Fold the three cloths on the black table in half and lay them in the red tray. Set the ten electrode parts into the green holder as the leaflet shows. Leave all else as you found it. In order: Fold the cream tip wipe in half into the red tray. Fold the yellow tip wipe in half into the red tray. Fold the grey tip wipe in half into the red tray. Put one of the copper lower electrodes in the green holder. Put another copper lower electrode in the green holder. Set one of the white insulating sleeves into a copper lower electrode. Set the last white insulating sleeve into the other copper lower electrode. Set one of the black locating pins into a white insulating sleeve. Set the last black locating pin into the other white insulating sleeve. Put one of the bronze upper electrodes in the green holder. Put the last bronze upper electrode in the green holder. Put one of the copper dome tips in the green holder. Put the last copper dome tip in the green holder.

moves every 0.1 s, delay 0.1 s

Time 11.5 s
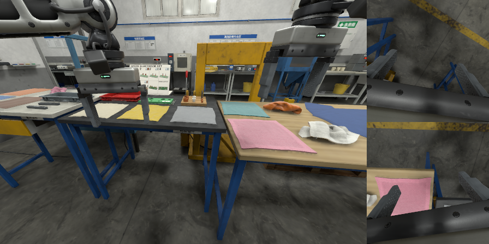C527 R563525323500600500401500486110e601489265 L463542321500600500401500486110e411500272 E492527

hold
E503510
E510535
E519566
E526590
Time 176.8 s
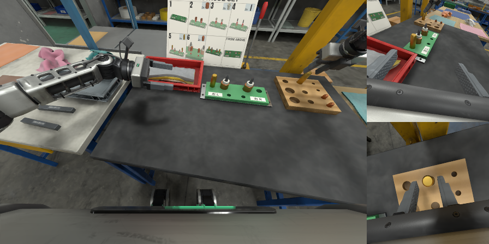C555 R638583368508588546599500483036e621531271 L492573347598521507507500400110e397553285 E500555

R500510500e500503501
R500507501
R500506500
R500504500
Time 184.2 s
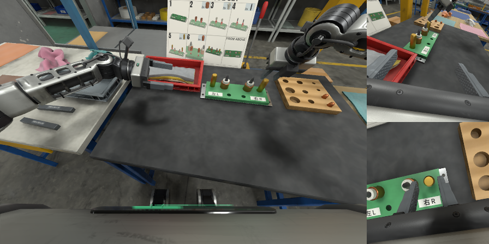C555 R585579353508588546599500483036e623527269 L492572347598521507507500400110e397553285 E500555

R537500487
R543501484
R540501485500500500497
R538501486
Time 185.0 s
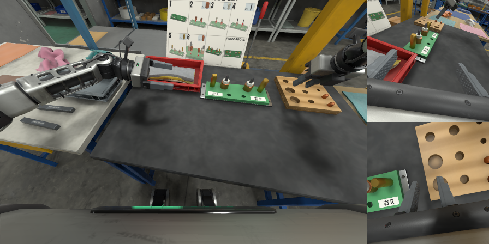C555 R614580343508588546599500483033e631531248 L492572347598521507507500400110e397553285 E500555

R532502489
R530504489
R529504489
R528504490
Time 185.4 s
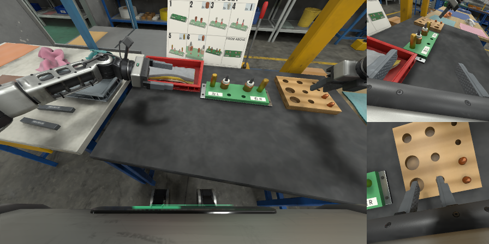C555 R629581337508588546599500483033e632532239 L492572347598521507507500400110e397553285 E500555

R526504490
R525506491
R523509492
R521512492
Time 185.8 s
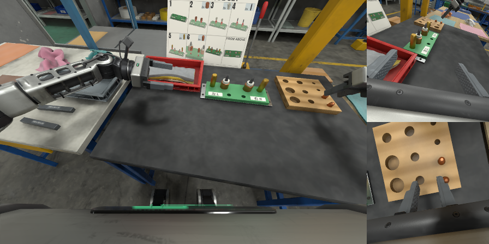C555 R639583334508588546599500483033e632533236 L492572347598521507507500400110e397553285 E500555

R518513493
R512508496
hold
hold
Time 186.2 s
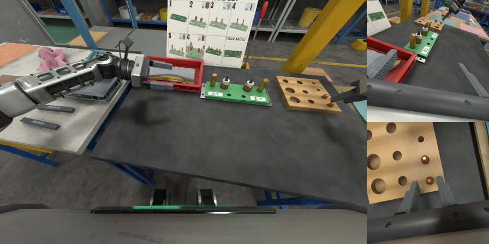C555 R647587331508588546599500483033e632533234 L492572347598521507507500400110e397553285 E500555

hold
R500505499
R499510499
R499512500
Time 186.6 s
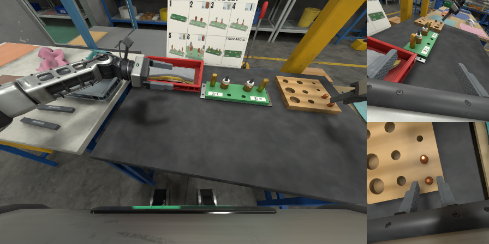C555 R647589331508588546599500483033e632533234 L492572347598521507507500400110e397553285 E500555

R500510501
R500508500
R500506500
R500505500
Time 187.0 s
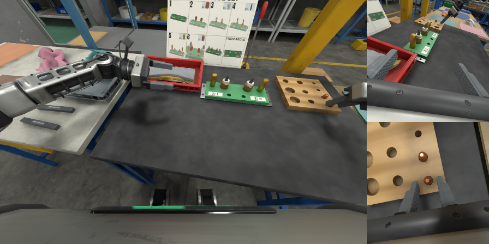C555 R647593331508588546599500483033e632533235 L492572347598521507507500400110e397553285 E500555

R500504500
hold
hold
hold
R500500500500500500486
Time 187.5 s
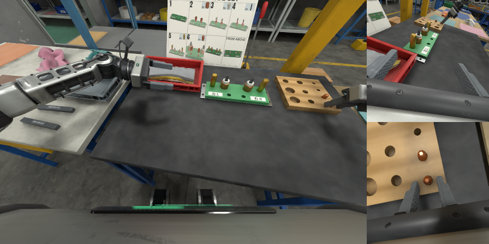C555 R647594331508588546599500483033e632533235 L492572347598521507507500400110e397553285 E500555

hold
hold
hold
R500500500500500500489
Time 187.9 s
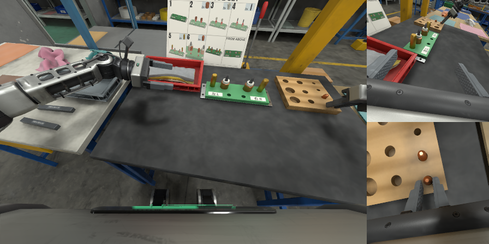C555 R647594331508588546599500483019e632533235 L492572347598521507507500400110e397553285 E500555

hold
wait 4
R500495500
R500491500
R500488500
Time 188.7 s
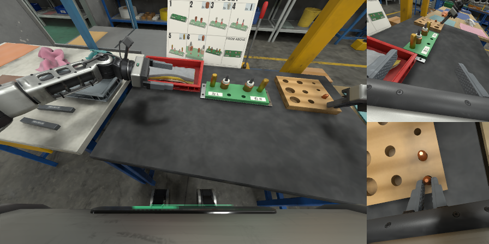C555 R647594331508588546599500483014e632533235 L492572347598521507507500400110e397553285 E500555

R498488500
R489487501
R479488502
R471493504
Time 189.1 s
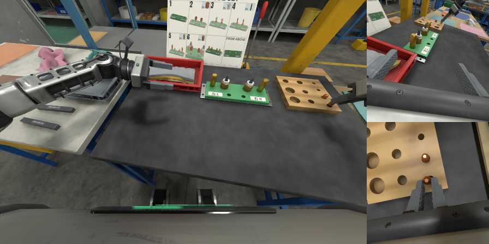C555 R645588331508588546599500483014e632533234 L492572347598521507507500400110e397553285 E500555

R467498505
R463500505
R459500506
R456500507
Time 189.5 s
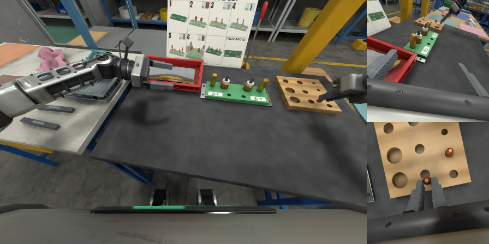C555 R631587333508588546598500483014e632533235 L492572347598521507507500400110e397553285 E500555

R454500507
R452500507
R451500508
R450500508e495498530
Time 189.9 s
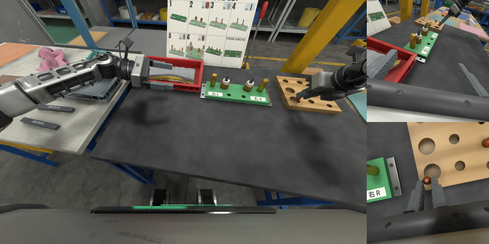C555 R611587336508588546598500483014e632533243 L492572347598521507507500400110e397553285 E500555

R450500508e493497533
R451500508e491497535
R452501508e489499535
R454500508e485499535
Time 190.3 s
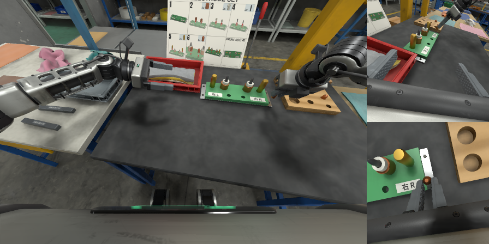C555 R589587339509588546598500483014e628533257 L492573347598521507507500400110e397553285 E500555

R456500508e483499535
R459499507e482499533
R462500506e482498529
R466500506
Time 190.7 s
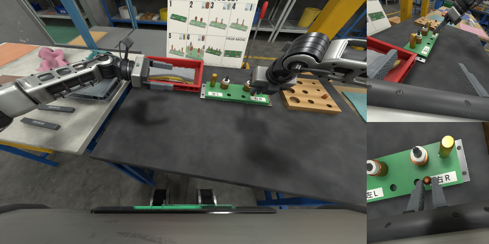C555 R570587342509588546598499483014e621532272 L492573347598521507507500400110e397553285 E500555

R470500506
R474502505
R477505504
R481506504
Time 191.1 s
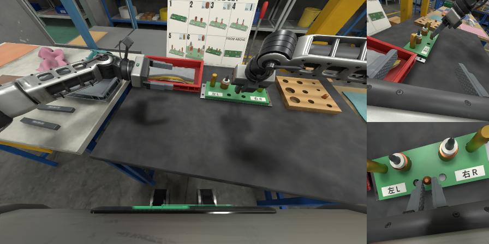C555 R555588345509588546598499483014e612532284 L492572347598521507507500400110e397553285 E500555

R487505503
R493503501
hold
R500500500
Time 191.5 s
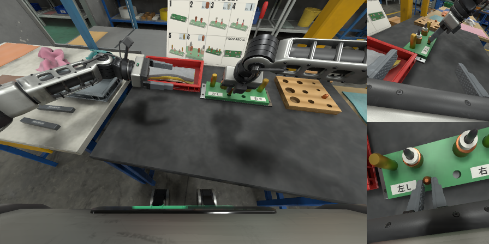C555 R550589346509588546598500483014e609533287 L492572347598521507507500400110e397553285 E500555

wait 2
R501501500
R501503500
R501504500
R501504501
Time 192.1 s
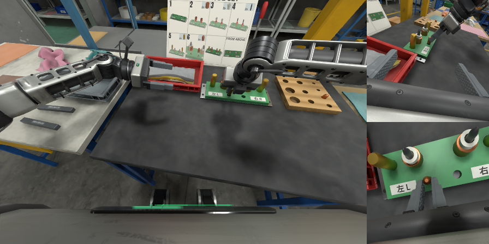C555 R550590346508588546599500483014e609533287 L492572347598521507507500400110e397553285 E500555

R500503500
R500503500
R500503500
R500503500
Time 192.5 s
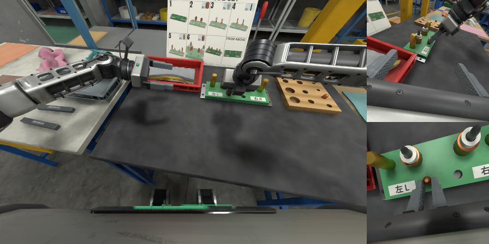C555 R551592346508588546598500483014e609534287 L492572347598521507507500400110e397553285 E500555

hold
hold
hold
R500502500
R500503500
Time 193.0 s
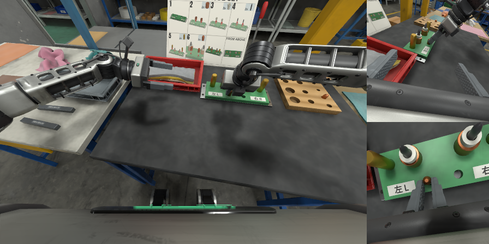C555 R551592346508588546599500483014e609534287 L492572347598521507507500400110e397553285 E500555

R500504500
R500504500
R500503500
R500502500
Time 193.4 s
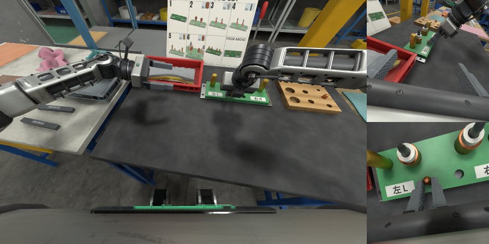C555 R551594346508588546598500483014e609535287 L492572347598521507507500400110e397553285 E500555

hold
R500501500
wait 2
R500500500500500500516
hold
R500499500
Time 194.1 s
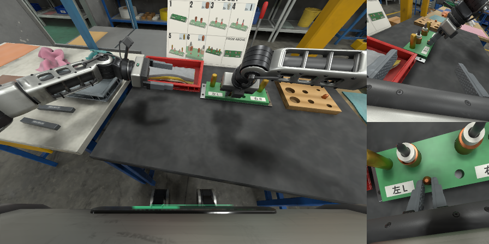C555 R551594346508588546598500483026e609535287 L492572347598521507507500400110e397553285 E500555

R500498500
R500495500
R500492500
R500487500
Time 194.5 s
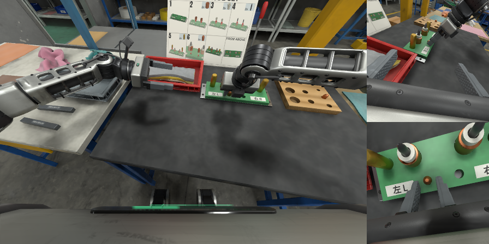C555 R551593346508588546598500483030e609535287 L492572347598521507507500400110e397553285 E500555

R500484500e501490500
R500488500
R500496500
hold
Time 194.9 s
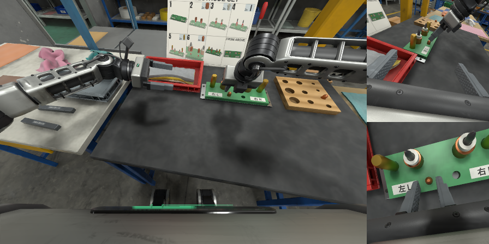C555 R551588346508588546598500483030e609532287 L492573347598521507507500400110e397553285 E500555

hold
R520499496
R541498491
R549497489
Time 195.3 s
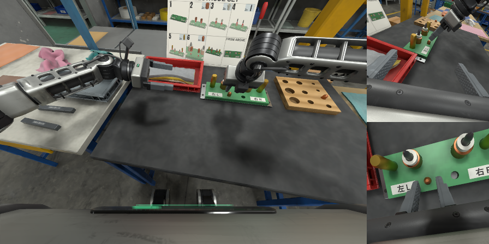C555 R554588345509588546598499483030e612532284 L492573346598521507507500400110e397553284 E500555

R548497491
R547498493
R547499493
R547499495
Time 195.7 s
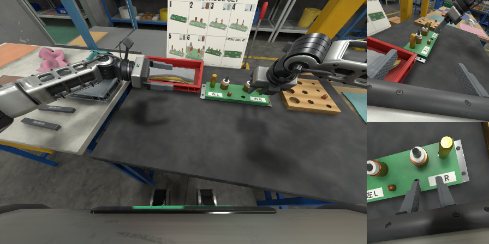C555 R577587341508588546599500483030e626533264 L492573347598521507507500400110e397553285 E500555

R546499497
R546499500
R547499501
R549499502
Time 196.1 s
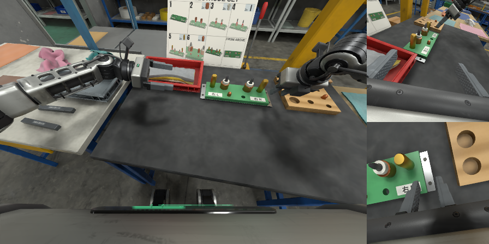C555 R598587340508588546599500483030e630533251 L492573347598521507507500400110e397553285 E500555

R550499502
R549499502
R548500502
R546500503
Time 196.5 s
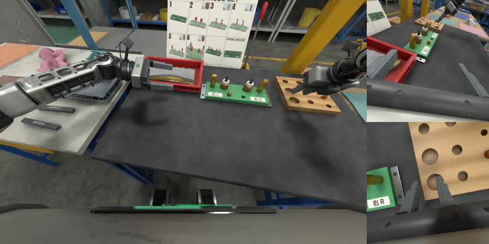C555 R617586341508588546599500483030e631533246 L492573347598521507507500400110e397553285 E500555

R543499503
R538499502
R533500501
R528502501
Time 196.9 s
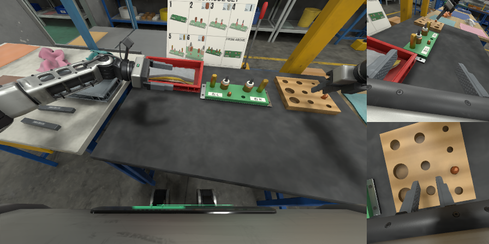C555 R636586342508588546599500483030e631533245 L492573347598521507507500400110e397553285 E500555

R524503501
R520504500
R517505499
R510504500
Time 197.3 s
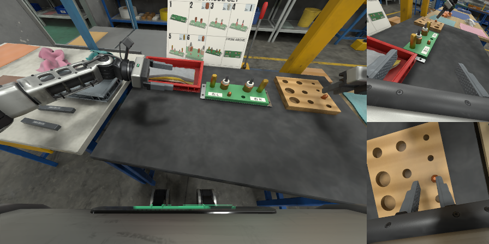C555 R647588342508588546599500483030e631534246 L492573347598521507507500400110e397553285 E500555

R503502500
hold
hold
R500505500
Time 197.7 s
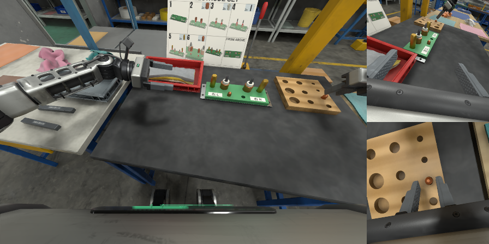C555 R649588342508588546599500483030e631534246 L492573347598521507507500400110e397553285 E500555

R500509500
R500510500
R500509500
R500508500
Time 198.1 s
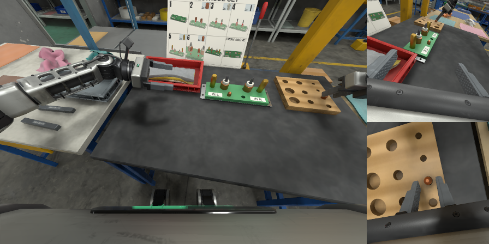C555 R649592342508588546598500483030e631534247 L492573347598521507507500400110e397553285 E500555

R500507500
R500505499
R500504500
hold
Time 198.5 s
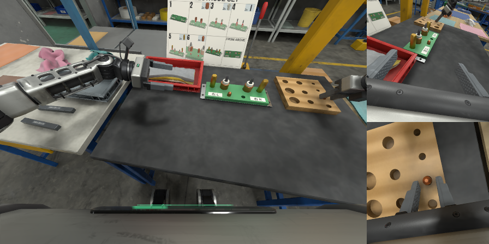C555 R649594342508588546599500483030e631535247 L492573347598521507507500400110e397553285 E500555

R499501500
hold
hold
R500500500499500500489
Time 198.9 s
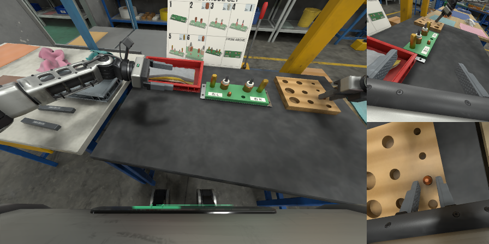C555 R649595342508588546599500483030e631535247 L492573347598521507507500400110e397553285 E500555

hold
hold
hold
R500500500500500500489
